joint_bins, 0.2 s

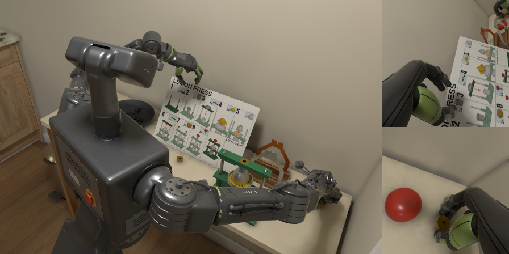R joints 76 30 -107 38 81 -32 32, 691 -345 17, 0 0 -100, 99 -17 0, 27, tips 15 25 125, 24 68 126, 6 66 125, -10 40 66, -22 39 60. L joints 65 59 -39 112 73 -72 1, 522 238 334, 31 2 -95, -73 64 -23, 34, tips 14 -22 124, 24 -71 125, 6 -71 125, -10 -40 66, -22 -39 60. Torso joints 469. Base. Camera -259 -548 977, 56 55 -62, 73 -68 7

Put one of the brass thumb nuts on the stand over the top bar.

128 128 128 128 128 128 128 23 128 128 128 128 125 128 128 127 128 128 128 128 128 128 128 128 128 128 128 128 128 128 91 128 128 128 128 128 128 128 128 128 128 128 128 128 128 128 128 128 128 128
